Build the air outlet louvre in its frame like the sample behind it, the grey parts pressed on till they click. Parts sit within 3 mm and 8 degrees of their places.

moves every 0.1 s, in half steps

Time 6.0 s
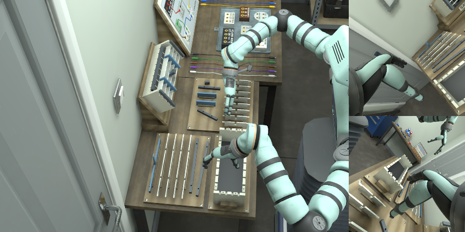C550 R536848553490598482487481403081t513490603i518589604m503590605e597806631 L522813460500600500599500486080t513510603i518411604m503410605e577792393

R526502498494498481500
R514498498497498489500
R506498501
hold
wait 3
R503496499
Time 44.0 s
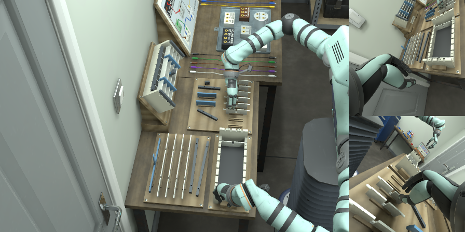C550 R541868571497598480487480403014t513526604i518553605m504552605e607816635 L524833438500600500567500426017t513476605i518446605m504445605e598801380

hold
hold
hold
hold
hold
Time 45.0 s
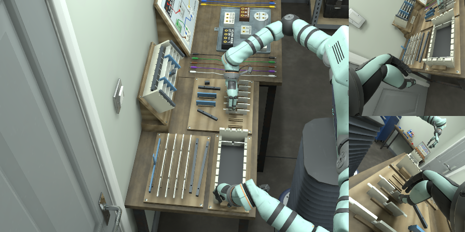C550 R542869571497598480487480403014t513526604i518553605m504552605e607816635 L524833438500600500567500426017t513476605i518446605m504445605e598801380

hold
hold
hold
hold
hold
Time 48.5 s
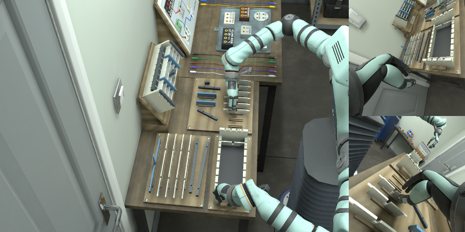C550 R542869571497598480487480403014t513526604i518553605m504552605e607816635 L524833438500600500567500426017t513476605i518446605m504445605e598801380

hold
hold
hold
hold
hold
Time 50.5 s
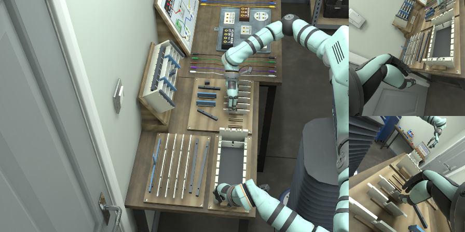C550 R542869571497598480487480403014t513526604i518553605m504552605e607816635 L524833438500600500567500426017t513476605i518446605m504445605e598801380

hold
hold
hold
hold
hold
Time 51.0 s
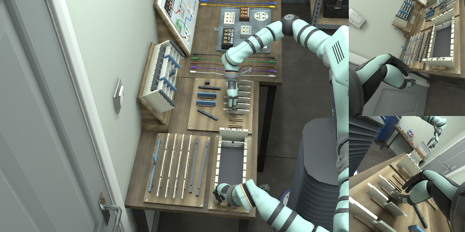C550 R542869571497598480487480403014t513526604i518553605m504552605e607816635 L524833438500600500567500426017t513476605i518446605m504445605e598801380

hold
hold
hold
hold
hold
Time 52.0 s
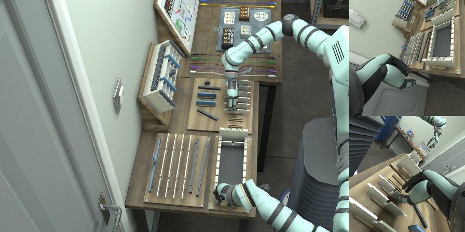C550 R542869571497598480487480403014t513526604i518553605m504552605e607816635 L524833438500600500567500426017t513476605i518446605m504445605e598801380

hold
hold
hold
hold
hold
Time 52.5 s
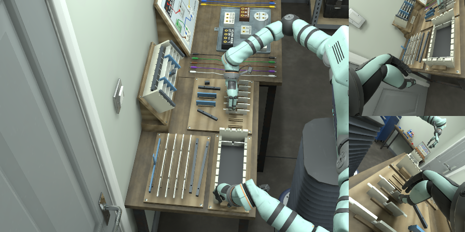C550 R542869571497598480487480403014t513526604i518553605m504552605e607816635 L524833438500600500567500426017t513476605i518446605m504445605e598801380

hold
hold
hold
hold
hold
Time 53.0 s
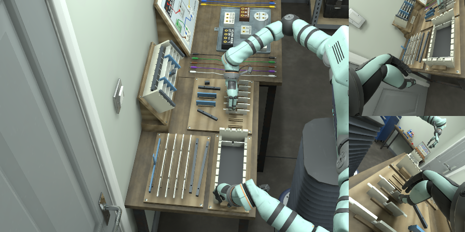C550 R542869571497598480487480403014t513526604i518553605m504552605e607816635 L524833438500600500567500426017t513476605i518446605m504445605e598801380

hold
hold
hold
R502506501500502500500i500499500m500498500
R502514501t500503500i500496500m500495500
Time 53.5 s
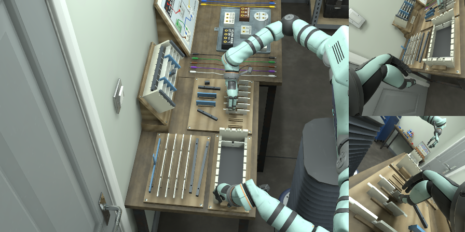C550 R542870571497598480486480403014t513526604i518553605m504552605e607817635 L524833438500600500567500426017t513476605i518446605m504445605e598801380

R503516499
R503512499t500504500i500496500m500495500
R502506501t499503500i500495500m500495500
Rt499503500m500495500
Rt500503500i500495500m500495500
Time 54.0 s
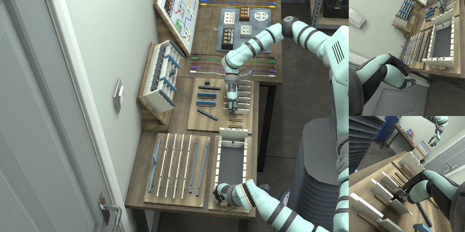C550 R542873571497598480486480403003t513530604i518546605m504545605e607818635 L524833438500600500567500426017t513476605i518446605m504445605e598801380

Rt500504500i500495500m499500500
Rt500502500m500500499
Rt502515494i499490495m500494496
Rt504530484i498480488m501487493
R502494501t507539472i497473481m501484490
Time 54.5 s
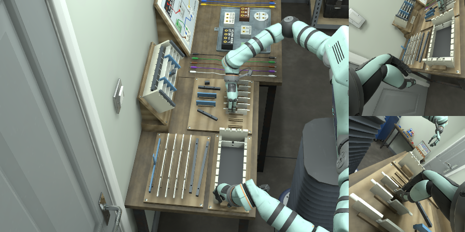C550 R542873571497598480486480403000t513533604i518543605m503544605e607818635 L524833438500600500567500426017t513476605i518446605m504445605e598801380

R502472501t506537474i498474482m501485491
R503444499t506537474m500484491
R501418494
R499404484i498473482
R497418453499500502500e477462493
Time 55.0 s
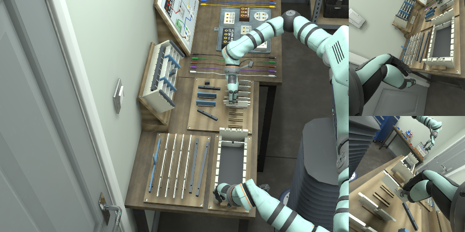C550 R541857569497598481486480403000t513534603i517543605m504543605e606810636 L524833438500600500567500426017t513476605i518446605m504445605e598801380

R491446421
R487472403
R487490394501500503500
R486496392
R488496392498500504500
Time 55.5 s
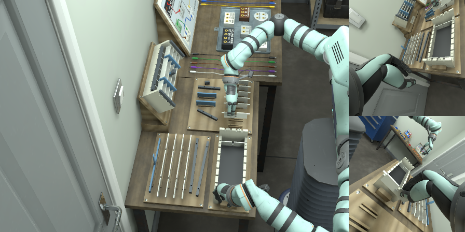C550 R537849543496598481486481403000t513534603i517543605m504543605e591809626 L524833438500600500567500426017t513476605i518446605m504445605e598801380

R488498392498500504500
R488498392500500504500e437498429
R485498393e441494422
R485498393
R487498394500500504500
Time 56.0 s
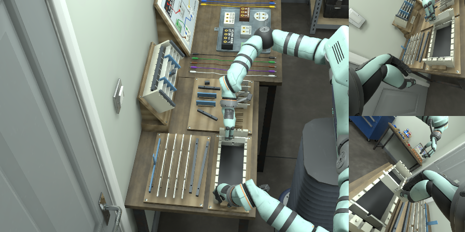C550 R533849513494598482487481403000t513534603i517543605m504543605e574809606 L524833438500600500567500426017t513476605i518446605m504445605e599801380

R487498394
R487500394498502504500
R486504396498502504500
R489528409500500504500
R490552427500500504500
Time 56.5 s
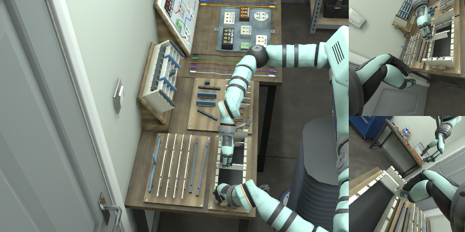C550 R528853484491598482488481403000t513534603i517543605m504543605e565810581 L524833437500600500567500426017t513476605i518446605m504445605e598801380

R494558459
R500552487e504532479
R502530501
R503508504
Rm501483490
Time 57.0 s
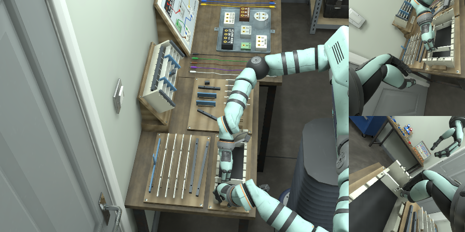C550 R527863479490598482488481403000t513534603i517543605m504543605e565816574 L524833438500600500567500426017t513476605i518446605m504445605e598801380

hold
hold
hold
hold
hold
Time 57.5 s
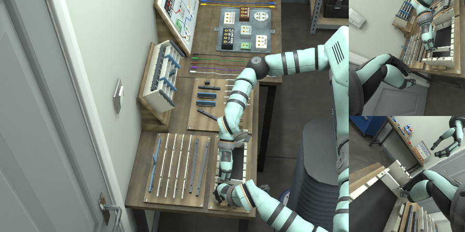C550 R527864478490598482488481403000t513534603i517543605m503543605e565816574 L524833438500600500567500426017t513476605i518446605m504445605e598801380

hold
hold
hold
hold
hold
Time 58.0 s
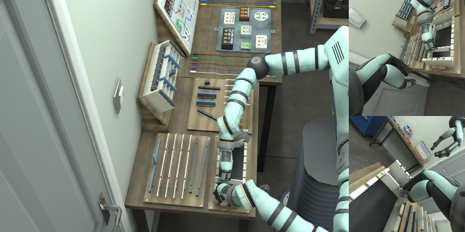C550 R527864478490598482488481403000t513534603i517543605m503543605e565816574 L524833437500600500567500426017t513476605i518446605m504445605e598801380

hold
hold
hold
hold
hold
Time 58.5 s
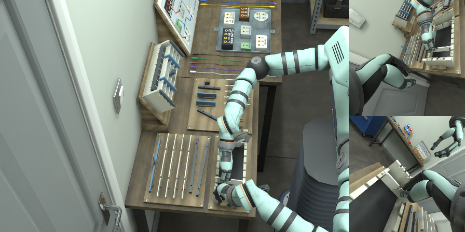C550 R527864479490598482488481403000t513534603i517543605m503543605e565816574 L524833438500600500567500426017t513476605i518446605m504445605e598801380

hold
hold
hold
hold
Rt505536475m502484489
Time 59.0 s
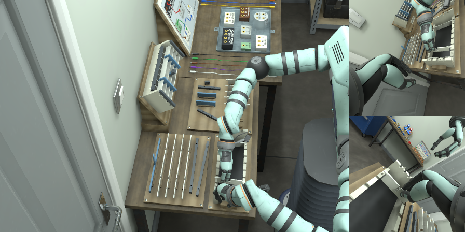C550 R527864479490598482488481403000t513534603i517543605m503543605e565816574 L524833438500600500567500426017t513476605i518446605m504445605e598801380

hold
hold
hold
hold
hold
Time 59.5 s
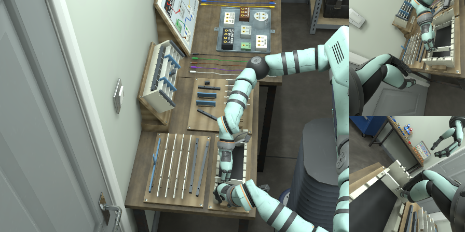C550 R527864479490598482488481403000t513534603i517543605m503543605e565816574 L524833438500600500567500426017t513476605i518446605m504445605e598801380

hold
hold
hold
hold
hold
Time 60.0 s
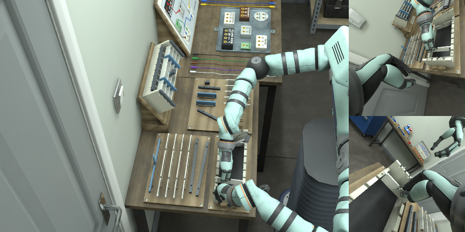C550 R527864479490598482488481403000t513534603i517543605m503543605e565816574 L524833438500600500567500426017t513476605i518446605m504445605e598801380

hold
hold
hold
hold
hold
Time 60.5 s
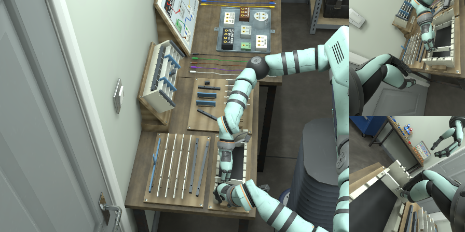C550 R527864479490598482488481403000t513534603i517543605m503543605e565816574 L524833438500600500567500426017t513476605i518446605m504445605e598801380

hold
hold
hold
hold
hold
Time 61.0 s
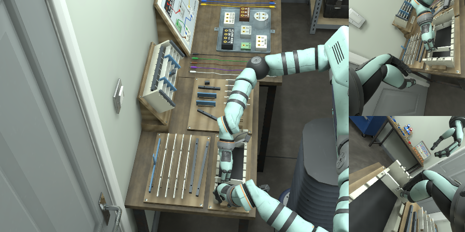C550 R527864479490598482488481403000t513534603i517543605m503543605e565816574 L524833438500600500567500426017t513476605i518446605m504445605e598801380

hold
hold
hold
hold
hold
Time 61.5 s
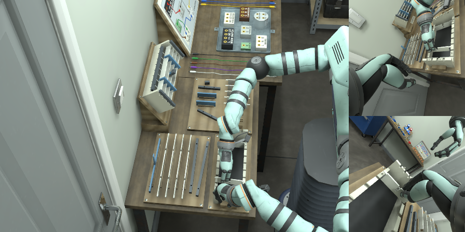C550 R527864479490598482488481403000t513534603i517543605m503543605e565816574 L524833438500600500567500426017t513476605i518446605m504445605e598801380

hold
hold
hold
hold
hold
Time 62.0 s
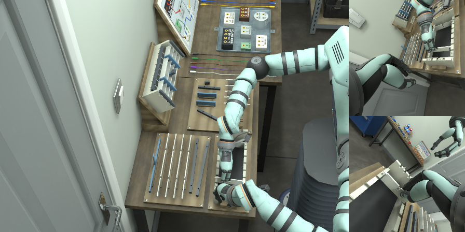C550 R527864479490598482488481403000t513534603i517543605m503543605e565816574 L524833438500600500567500426017t513476605i518446605m504445605e598801380

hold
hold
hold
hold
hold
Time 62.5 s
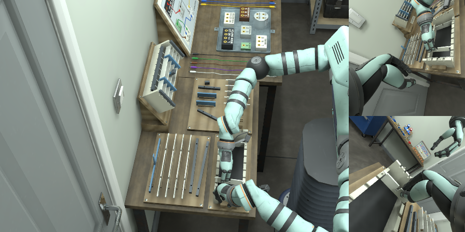C550 R527864479490598482488481403000t513534603i517543605m503543605e565816574 L524833438500600500567500426017t513476605i518446605m504445605e598801380

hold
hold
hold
Rt504536476i498474483m501483489
hold
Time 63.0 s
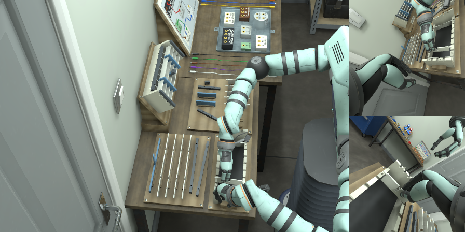C550 R527864479490598482488481403000t513534603i517543605m503543605e565816574 L524833438500600500567500426017t513476605i518446605m504445605e598801380

hold
hold
hold
hold
hold
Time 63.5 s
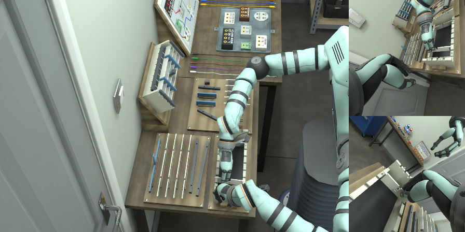C550 R527864479490598482488481403000t512534603i517543605m504543605e565816574 L524833438500600500567500426017t513476605i518446605m504445605e598801380

hold
hold
hold
hold
hold
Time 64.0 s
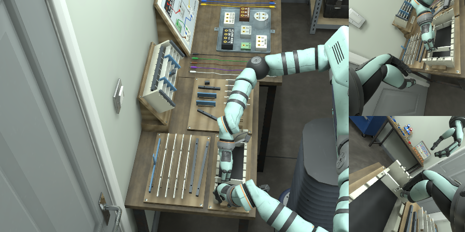C550 R527864479490598482488481403000t512534603i517543605m504543605e565816574 L524833438500600500567500426017t513476605i518446605m504445605e598801380

hold
R504498500503498504500
R505498498504496505500
R505498498504494505500
R504498500504496505500
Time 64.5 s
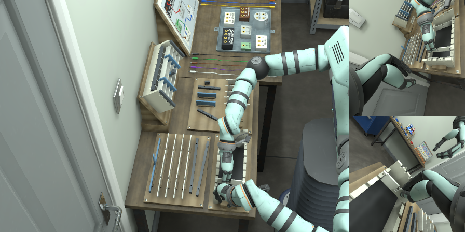C550 R527864478488598484491483402000t512534603i517543605m504543605e565816573 L524833437500600500567500426017t513476605i518446605m504445605e598801380

R504500502504498505500
R504502502
R504502502
R504504502
R506504501
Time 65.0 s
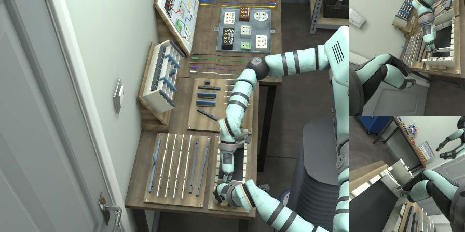C550 R528865478486598486492485402000t512534603i517543605m504543605e565816573 L524833438500600500567500426017t513476605i518446605m504445605e598801380

R506504501498500499500
R504506502498500495500
R501510503498500490500
R499514502498500490500
R502518501499500493500
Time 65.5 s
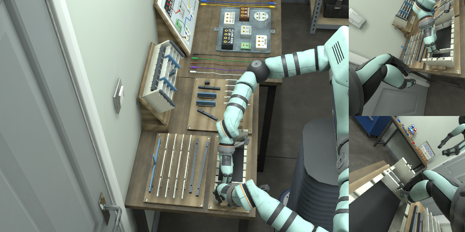C550 R528869478492598485491484402000t512534603i517543605m504543605e566819571 L524833438500600500567500426017t513476605i518446605m504445605e598801380

R504518502
R502512501
R502504501
R504498502
hold
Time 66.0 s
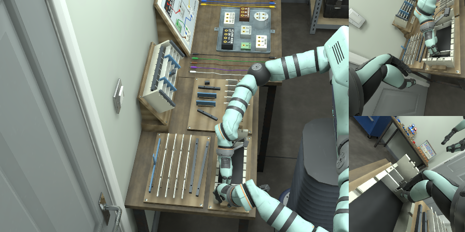C550 R528872478494599485491484402000t512534603i517543605m504543605e566822571 L524833438500600500567500426017t513476605i518446605m504445605e598801380

hold
Rm501482488
hold
hold
R505498503
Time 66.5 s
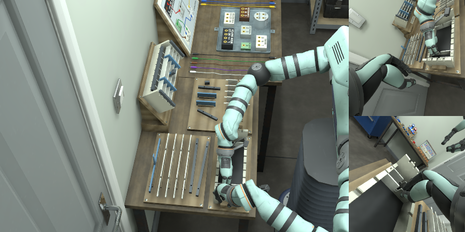C550 R528872478494599485491484402000t512534603i517543605m503543605e566822571 L524833438500600500567500426017t513476605i518446605m504445605e598801380

hold
hold
R504496502
hold
hold
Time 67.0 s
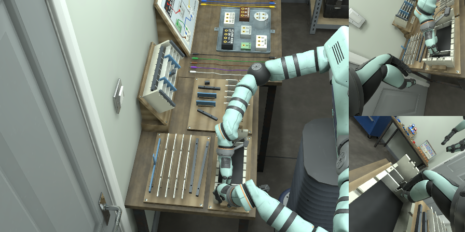C550 R528872478494599485491484402000t512534603i517543605m503543605e566822571 L524833437500600500567500426017t513476605i518446605m504445605e598801380

hold
hold
hold
hold
hold
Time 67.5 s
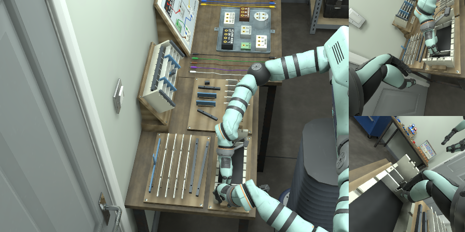C550 R528872478494599485491484402000t512534603i517543605m503543605e566822571 L524833438500600500567500426017t513476605i518446605m504445605e598801380

hold
hold
hold
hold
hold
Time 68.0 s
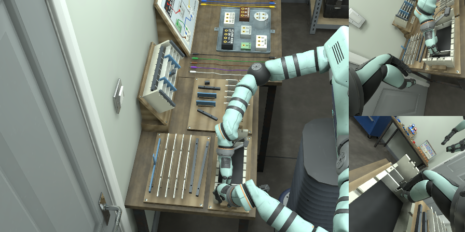C550 R528872478494599485491484402000t512534603i517543605m503543605e566822571 L524833438500600500567500426017t513476605i518446605m504445605e598801380

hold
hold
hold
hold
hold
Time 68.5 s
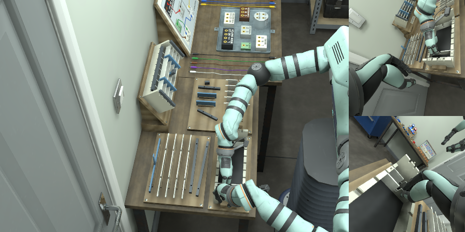C550 R528872478494599485491484402000t512534603i517543605m503543605e566822571 L524833438500600500567500426017t513476605i518446605m504445605e598801380

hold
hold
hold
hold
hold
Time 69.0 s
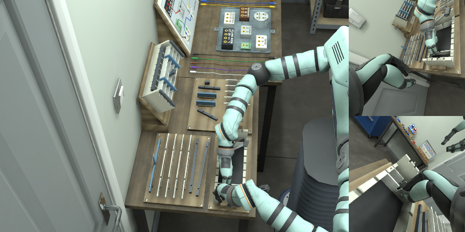C550 R528872478494599485491484402000t512534603i517543605m503543605e566822571 L524833438500600500567500426017t513476605i518446605m504445605e598801380

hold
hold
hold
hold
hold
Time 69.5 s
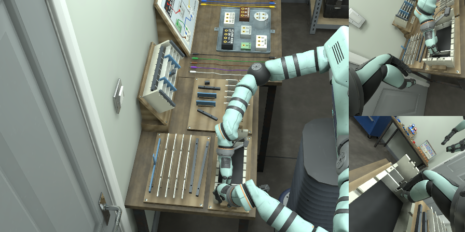C550 R528872478494599485491484402000t512534603i517543605m503543605e566822571 L524833438500600500567500426017t513476605i518446605m504445605e598801380

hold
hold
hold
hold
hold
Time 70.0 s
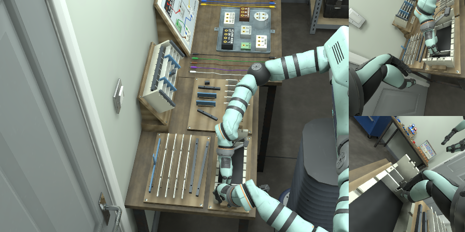C550 R528872478494599485491484402000t512534603i517543605m503543605e566822571 L524833438500600500567500426017t513476605i518446605m504445605e598801380

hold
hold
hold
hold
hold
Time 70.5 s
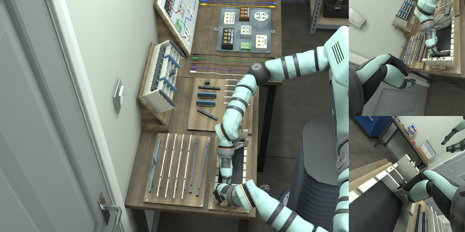C550 R528872478494599485491484402000t512534603i517543605m503543605e566822571 L524833438500600500567500426017t513476605i518446605m504445605e598801380

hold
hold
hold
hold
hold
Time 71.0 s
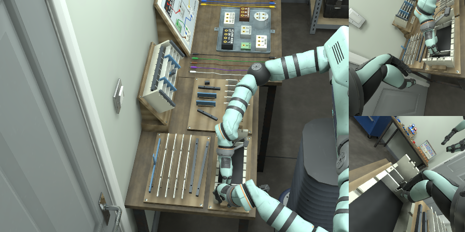C550 R528872478494599485491484402000t512534603i517543605m503543605e566822571 L524833438500600500567500426017t513476605i518446605m504445605e598801380

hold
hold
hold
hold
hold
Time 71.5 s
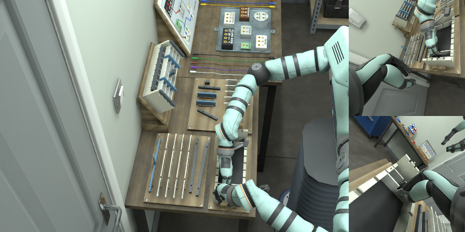C550 R528872478494599485491484402000t512534603i517543605m503543605e566822571 L524833438500600500567500426017t513476605i518446605m504445605e598801380

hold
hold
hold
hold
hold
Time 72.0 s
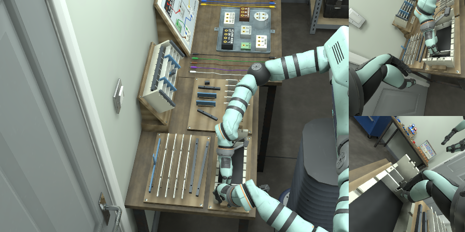C550 R528872478494599485491484402000t512534603i517543605m503543605e566822571 L524833438500600500567500426017t513476605i518446605m504445605e598801380

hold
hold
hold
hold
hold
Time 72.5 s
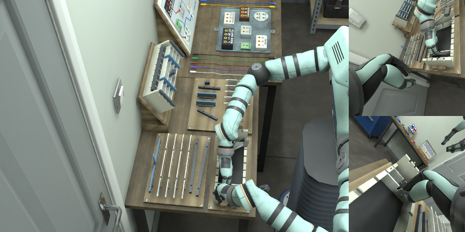C550 R528872478494599485491484402000t512534603i517543605m503543605e566822571 L524833438500600500567500426017t513476605i518446605m504445605e598801380

Rt505535477m502482487
hold
hold
hold
hold
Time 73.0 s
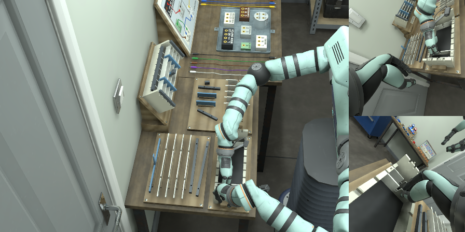C550 R528872478494599485491484402000t512534603i517543605m503543605e566822571 L524833437500600500567500426017t513476605i518446605m504445605e598801380

hold
hold
hold
hold
hold
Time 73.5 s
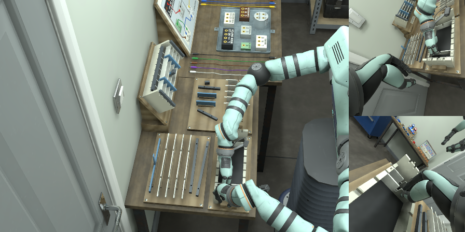C550 R528872478494599485491484402000t512534603i517543605m503543605e566822571 L524833438500600500567500426017t513476605i518446605m504445605e598801380

hold
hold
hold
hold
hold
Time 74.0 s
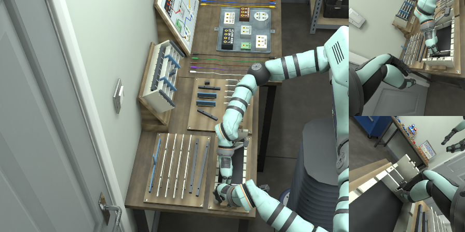C550 R528872478494599485491484402000t512534603i517543605m503543605e566822571 L524833437500600500567500426017t513476605i518446605m504445605e598801380

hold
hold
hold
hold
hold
